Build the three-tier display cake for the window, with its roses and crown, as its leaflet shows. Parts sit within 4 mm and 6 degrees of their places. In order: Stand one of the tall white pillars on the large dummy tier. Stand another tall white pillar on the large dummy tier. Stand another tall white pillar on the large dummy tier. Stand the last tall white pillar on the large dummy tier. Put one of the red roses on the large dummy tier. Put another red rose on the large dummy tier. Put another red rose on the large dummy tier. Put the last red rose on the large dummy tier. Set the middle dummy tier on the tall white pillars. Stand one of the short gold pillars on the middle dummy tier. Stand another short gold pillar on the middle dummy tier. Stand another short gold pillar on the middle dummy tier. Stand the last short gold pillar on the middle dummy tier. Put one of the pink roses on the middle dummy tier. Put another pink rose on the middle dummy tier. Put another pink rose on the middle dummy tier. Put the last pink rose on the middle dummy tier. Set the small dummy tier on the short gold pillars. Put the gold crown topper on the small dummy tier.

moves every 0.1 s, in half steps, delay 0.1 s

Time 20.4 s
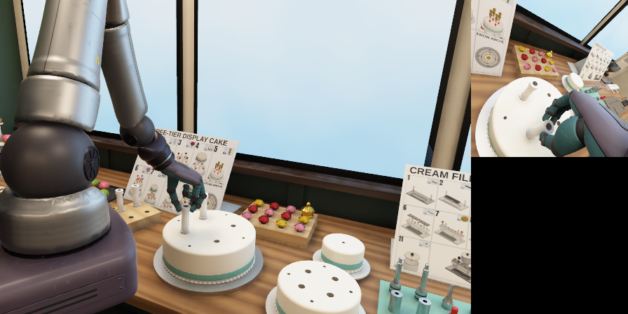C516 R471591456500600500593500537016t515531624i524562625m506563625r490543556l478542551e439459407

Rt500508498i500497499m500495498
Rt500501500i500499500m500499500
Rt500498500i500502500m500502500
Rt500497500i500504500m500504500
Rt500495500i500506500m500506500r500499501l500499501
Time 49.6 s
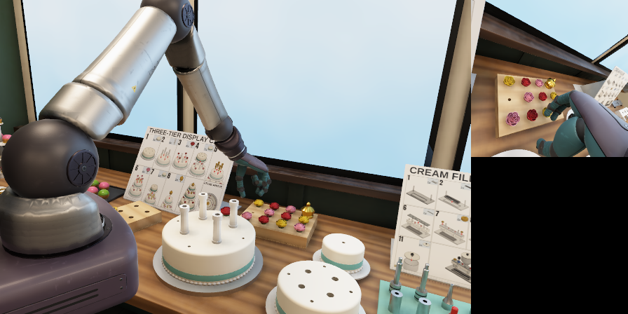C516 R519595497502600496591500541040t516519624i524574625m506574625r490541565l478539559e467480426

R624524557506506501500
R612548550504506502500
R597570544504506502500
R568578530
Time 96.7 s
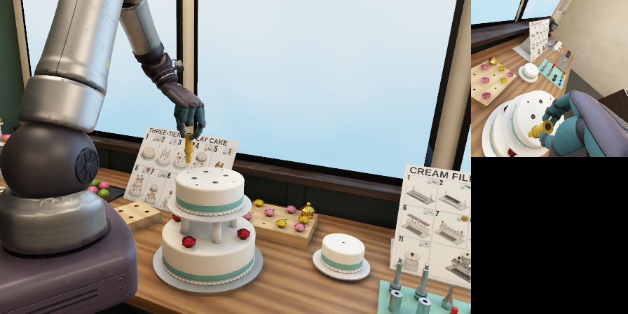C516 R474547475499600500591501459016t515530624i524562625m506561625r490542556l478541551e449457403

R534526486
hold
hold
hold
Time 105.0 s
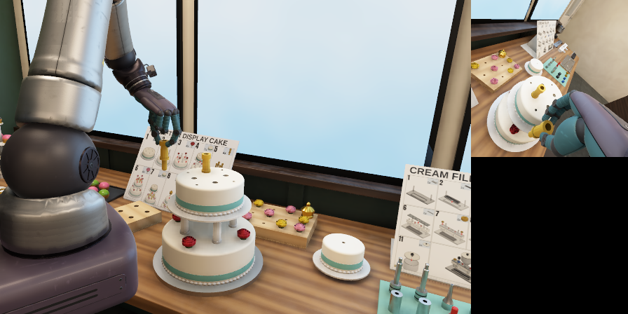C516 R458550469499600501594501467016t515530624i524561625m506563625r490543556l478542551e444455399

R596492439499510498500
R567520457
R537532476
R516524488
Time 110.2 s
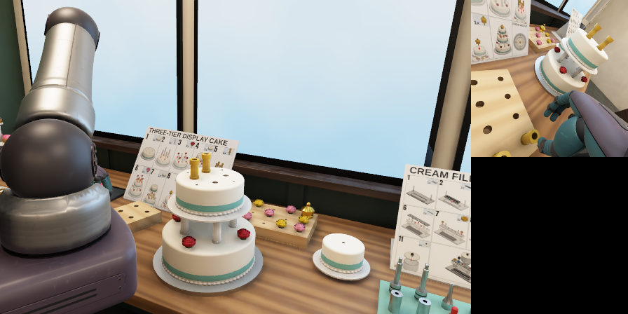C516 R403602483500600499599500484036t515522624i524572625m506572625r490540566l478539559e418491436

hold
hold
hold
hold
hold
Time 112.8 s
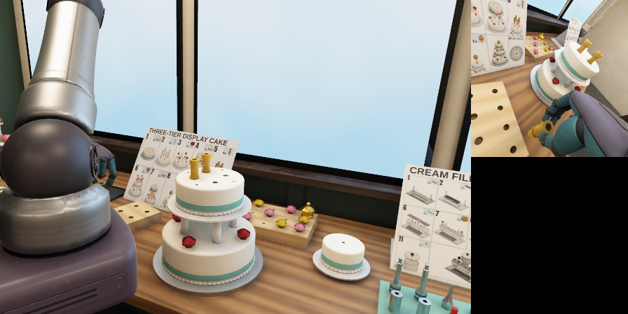C516 R410584481499600500599501488016t515531624i523561625m506563625r490540559l479540554e425477428

R596400480502490499500t500513496m500494497
R599402481502490499500r499501499l500501499
R603406478499490498500
R604410477499490498500
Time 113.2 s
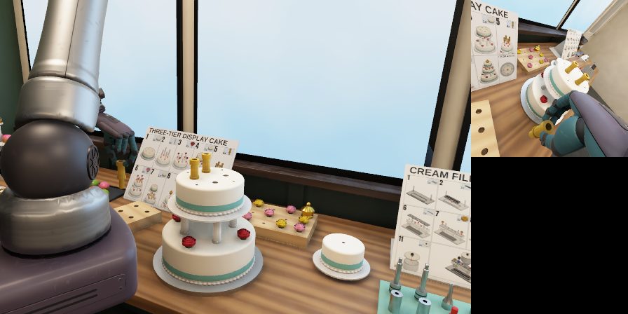C516 R428565478499600501600501495016t515531624i523562625m506564625r490541557l478541551e437461411

R607414478499490498500t501512497i499494498r500502499
R610416478500488500500
R611420477500488500500
R616424476502488499500
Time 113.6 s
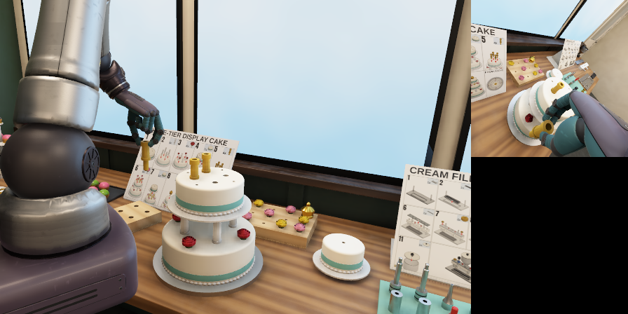C516 R447550475499600500600501502016t515531624i523562625m506563625r490543556l478542551e443453396

R617430475502488499500
R622438475502488499500
R625446475500486500500
R631460473499486498500
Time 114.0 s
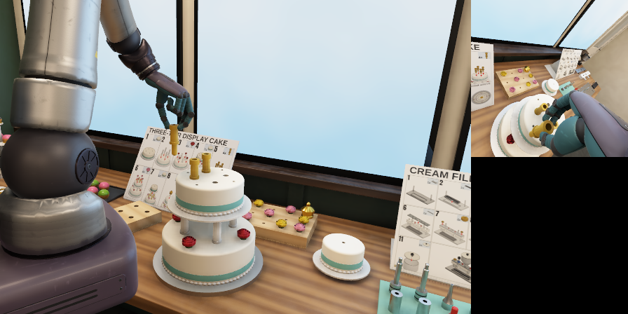C516 R465540471499600501600501509016t515531624i523562625m506563625r490543556l478542551e445450386

R633480474499486498500
R623514476502488499500
R604556480502490499500
R573580485502492499500
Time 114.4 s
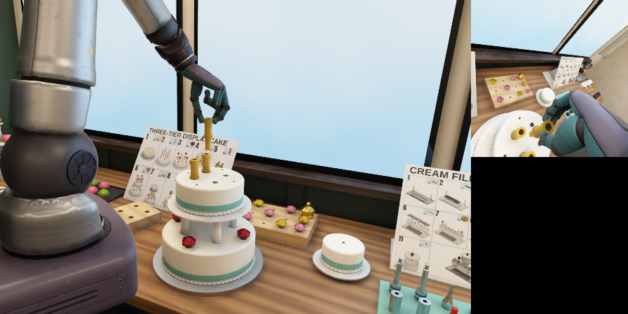C516 R487536467499600500599501517016t515531624i523562625m506563625r490543556l478542551e446449379

R541582488
R517562493
R505534494t500512496m500494498
hold
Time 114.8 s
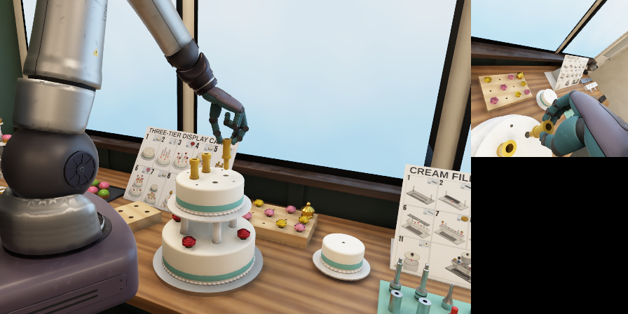C516 R497549466500600500598500520016t515531624i523562625m506563625r490543556l478542551e450450384

hold
hold
R498504501
R498510504
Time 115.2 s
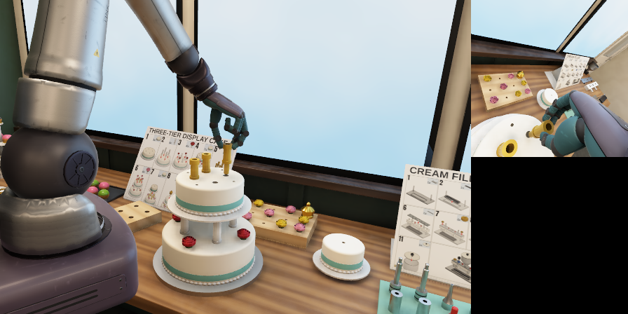C516 R497551465500600501598500520016t514531624i523562625m506564625r490543556l478542551e450451385

R498522504
R498532501
R499540496
R499540496
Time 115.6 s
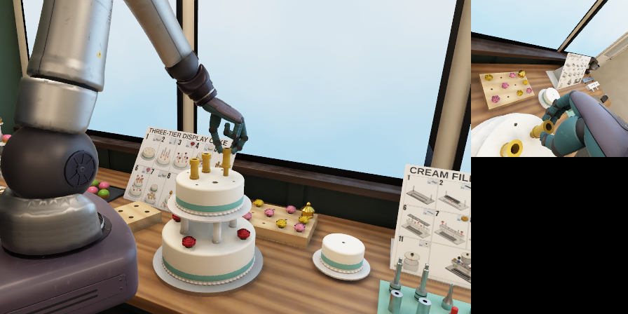C516 R497556466500600501598500520016t514531624i523562625m506564625r490543556l478542551e451452389

R499530496
hold
hold
hold
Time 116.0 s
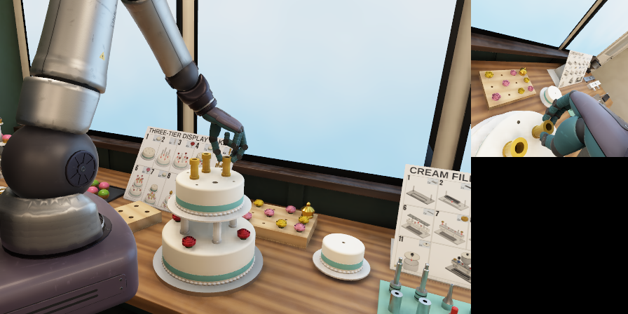C516 R497560466500600501598500520016t514531624i523562625m506564625r490543556l478542551e452453391

Rt501509498i500496499m500495499
Rt500503499i500499499m500498499
Rt500499500i500501500m500501500
Rt500497500i500503500m500503500
Rt500495500i500505500m500505500
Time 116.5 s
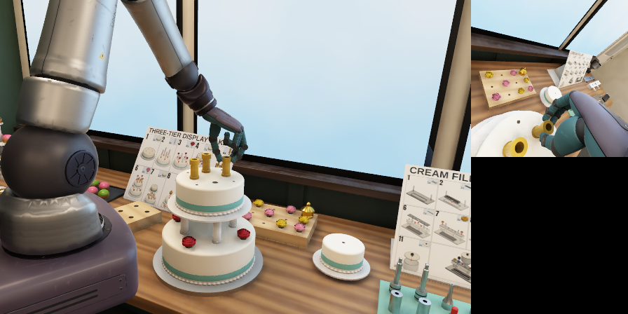C516 R497560466500600501598500520018t514530624i523562625m506564625r490543556l478542551e452453391

Rt500494500i500507500m500506500r500498504l500499502
Rt501496500i500505500m500503500r500499504l501498505
Rr500498507l500499504
R500496497
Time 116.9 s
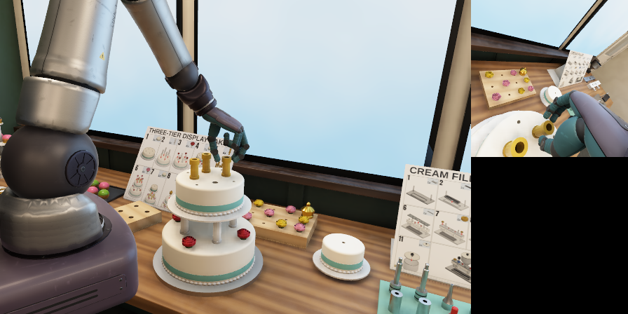C516 R497560466500600501598500520031t514524624i523569625m506570625r490541559l478540554e452453391

R500486497r500501503l500500502
R496470498t500498500i500503500m500502500r500500502
R477450502500502500500r500500502
R453440506500506500500l500500502
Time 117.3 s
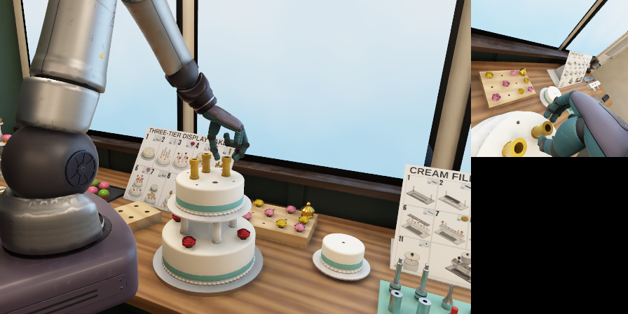C516 R496558466500600501598500520032t515523624i524570625m506570625r490541564l478540557e452452390

R418454516500510500500r500499501
R390476525500516500500
R373502529500518500500r500500501l501500501
R369518530500518500500l501499501e488516553
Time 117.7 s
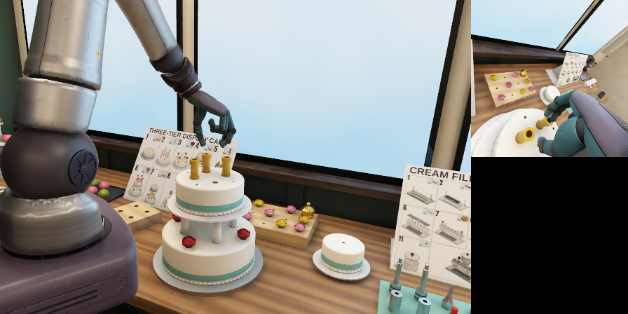C516 R485550469500600501599500515035t515522624i524573625m506572625r490540566l478540559e448451388

R370530529500518500500
R372538527498518501500
R372542527498518501500
R375546528500518500500
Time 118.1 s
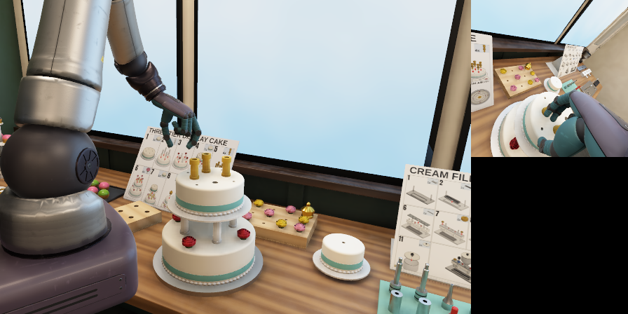C516 R460556476500600500600500502035t515522624i524573625m506572625r490540566l479539560e444456401

R375550528500516500500
R377554527500516500500
R378558525501516502500
R381560526501516502500
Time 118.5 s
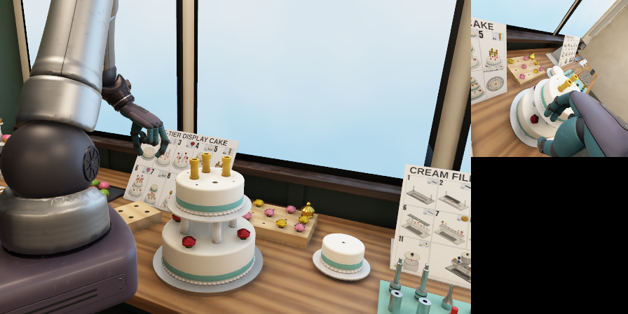C516 R441563480500600500600500494035t515522624i524573625m506572625r490540566l479539560e439461411

R383564525500516500500
R384566524500516500500
R385570525500516500500
R389574523501516502500
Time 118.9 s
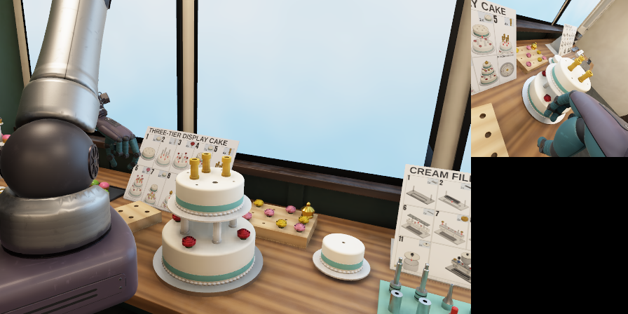C516 R421574486501600500599499484035t515522624i524573625m506572625r490540566l479539560e429473424

R391580523501514502500e436598558
R396584523501514502500
R405592521500514500500
R415596519500512500500
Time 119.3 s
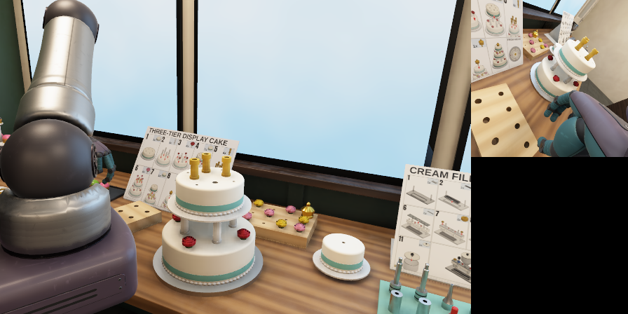C516 R399590491500600500596500474035t515522624i524573625m506572625r490540566l479539560e415493436

R439590511
R462572505501504502500
R484544502
R494520499
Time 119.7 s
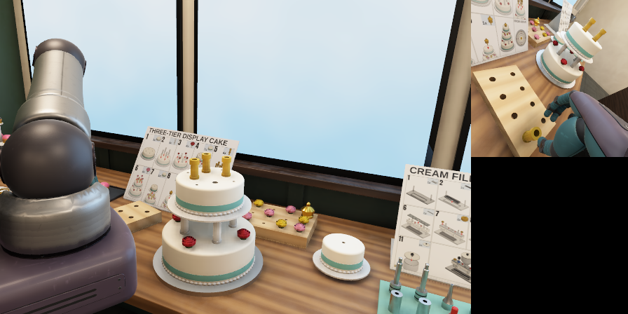C516 R390603493501600499595499469035t515522624i524573625m506572625r490540566l479539560e408505439

hold
hold
hold
R502512499
R502524499
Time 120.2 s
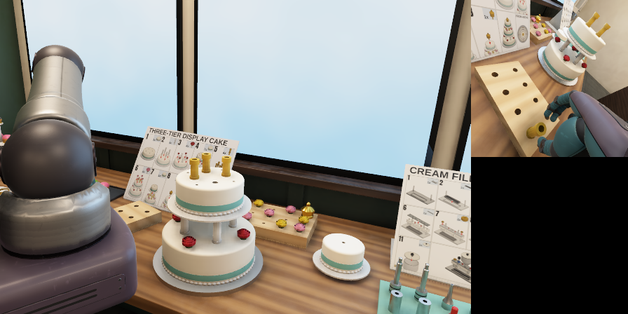C516 R389606493500600500595500469035t515522624i524573625m506572625r490540566l479539560e407507440

R502532499
R502528499t500505500i500495500m500494500
R502518499t500501500i500499500m500499500
R502508499t500506499i500498499m500498499r500500499l500500499
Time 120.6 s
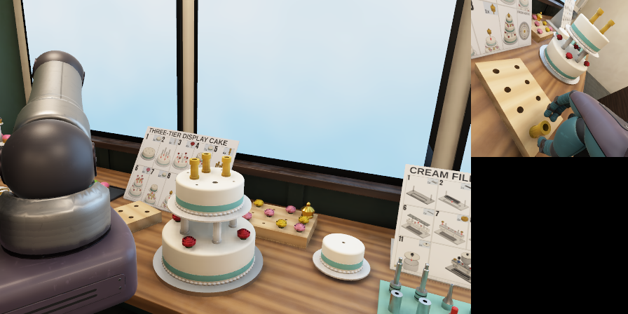C516 R389611494500600500595500469030t515524624i524570625m506569625r490540566l479539560e406511441

Rt500503500i500496500m500495500l501500500
Ri500494500m500496500l501500500
R500500497t500502501i500497501m500496501l500500501
Rt500503500i500496500m500496500
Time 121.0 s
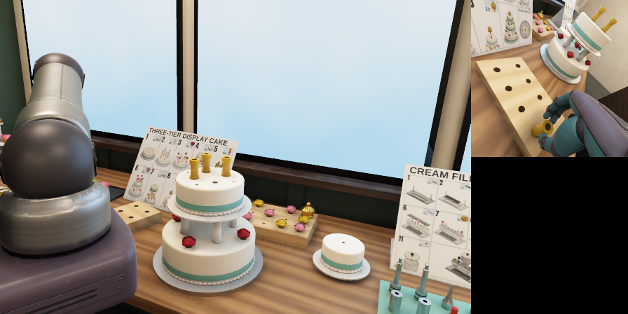C516 R389612494500600500595500469023t515527624i524567625m506565625r490540566l479539559e406511441

Rt500504500i500496500
Rt500503499i500498499m500498499l500500499
R500480497t500507498i500498499m500497498r500500498l500500497
R500446497t500508498r500500497l501500497e509472496
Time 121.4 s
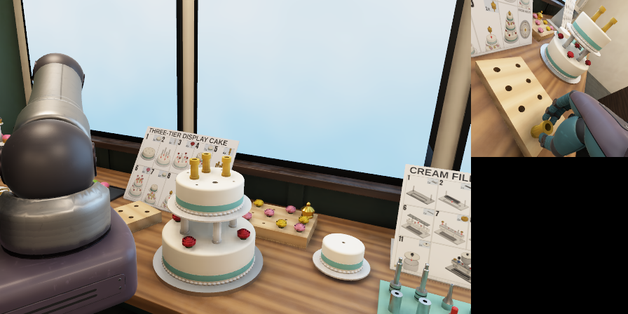C516 R389612494500600500595500469019t515529624i524563625m506563625r490540565l479539559e406511441

R509410496t501509498i499497500m500496499r500500497e521442488
R525388490500496500500i499497499m500496499r500500497l501501497e532416480
R543382481500490500500i499495499m500495499r500500497e542398470
R562384473500484500500t500508498m500494498r500500497l500500498e551390461
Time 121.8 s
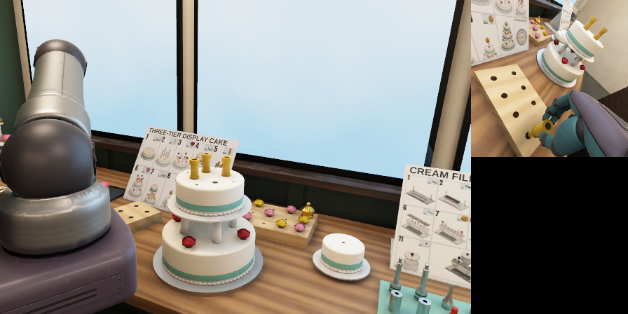C516 R390600493500600500595500470017t516531624i524564625m506563625r490540562l479539556e409503439

R574388467500482500500t500509498r500500497l500500498e558388451
R584394462499480498500t500511497i499494498m500494497l500500498e563394443
R588400462500478500500t501513496m500493497r500501498l500501498
R591406459499478498500i499494498
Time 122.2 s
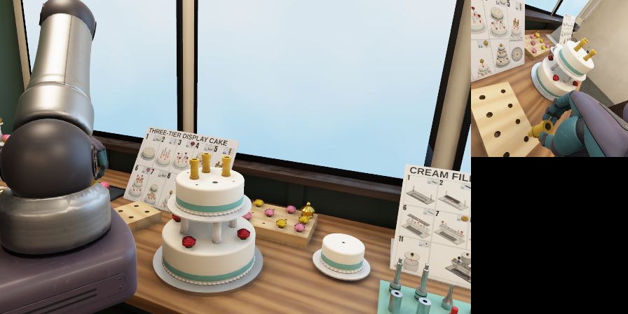C516 R404579488500600500598500481017t515531624i523562625m506562625r490540558l479540553e422478428

R596410459500478500500r500501498l500501499
R597412458499476498500r499501499l500501499
R602414457499476498500
R602418454499476498500
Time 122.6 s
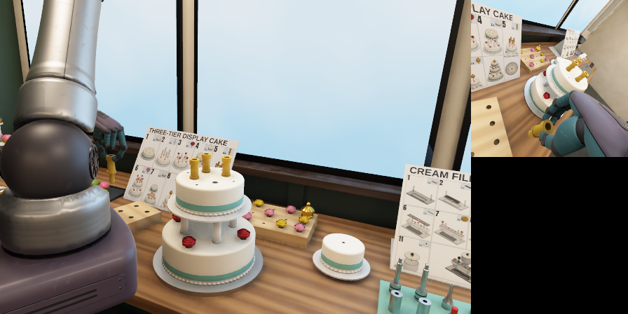C516 R418565482500600500600500493016t515531624i524563625m506562625r490541557l478541552e430466417

R605420454500474500500r500502499
R607424453500474500500
R608428452500474500500
R608432452500474500500
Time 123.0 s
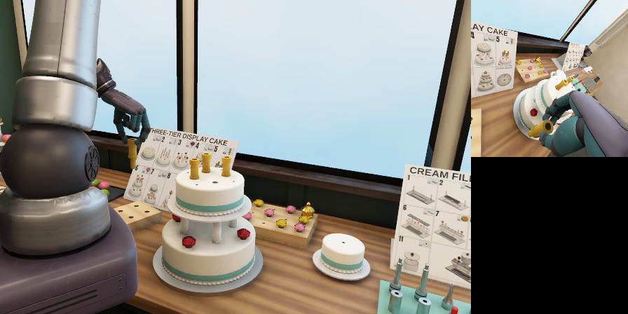C516 R438550473499600500599501510016t515531624i524563625m506562625r490543556l478541551e440453394

R611436453500472497500
R614442450500472497500
R618448448499472498500
R619456447500472500500
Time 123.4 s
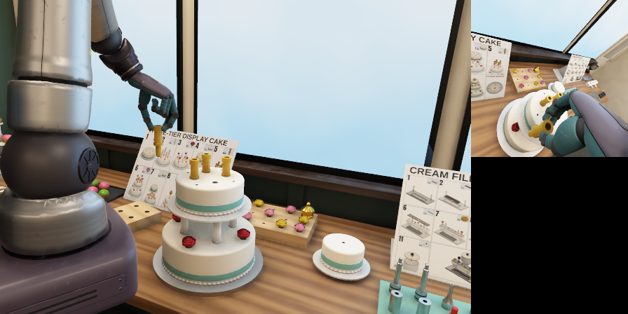C516 R457539465500600500596500527016t515531624i524562625m506562625r490543556l478541551e442448374

R622472447500470500500
R624492446502470499500
R614522450502472499500
R597558458500476497500
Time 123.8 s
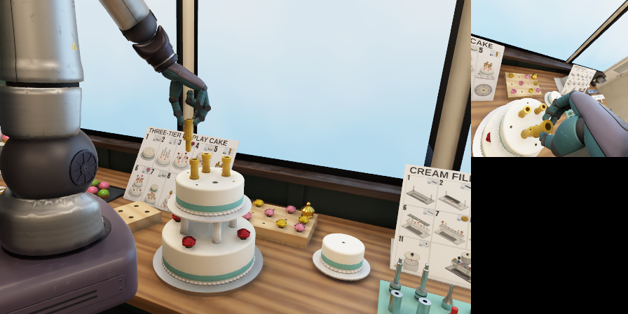C516 R476535458499600500591501541016t515531624i524562625m506562625r490543556l478541551e439447364

R571578469499482498500
R540582481
R517560490500494500500
R504534495
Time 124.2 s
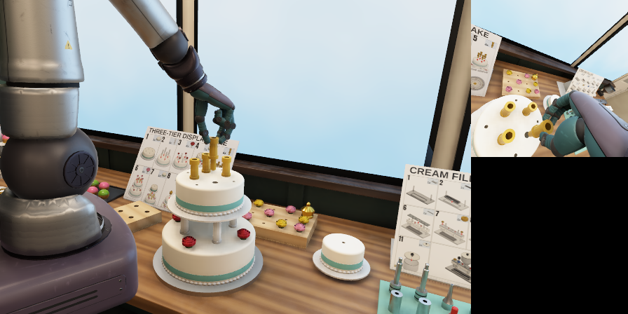C516 R490546452500600499586500551016t515531624i524563625m506562625r490543556l478541551e440447365

hold
hold
hold
R502506496
